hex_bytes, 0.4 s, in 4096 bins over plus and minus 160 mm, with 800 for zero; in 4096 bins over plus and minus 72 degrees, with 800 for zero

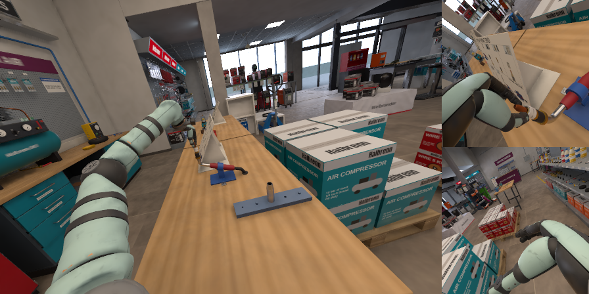R 347 97 -99, 13 36 92, 97 14 -19, 81, tips 13 -10 103, 18 89 104, 3 90 105. L -171 221 642, 0 100 0, -16 0 -99, 6, tips 12 -27 104, 13 -52 105, 6 -38 52. Base. Head 47 12. Camera 437, -7 37 92, 98 19 0

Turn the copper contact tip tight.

8018038058008008000008008008008008008008008008007FF7F880C7FD807356E9D8008008007F47FB80280080D828800800800800800
